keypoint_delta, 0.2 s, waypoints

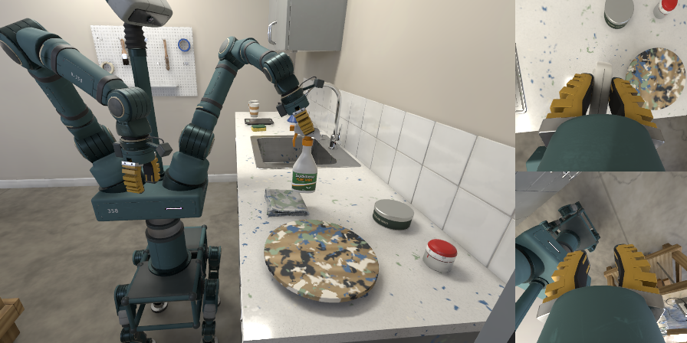R -285 300 588, -1 100 0, -26 0 -97, 38. L 157 205 783, 50 87 -5, -12 1 -99, 21. Camera 486, 0 41 91, 100 -1 0

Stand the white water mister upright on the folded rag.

R499500500500500496502500504 L453498492501500512498500485
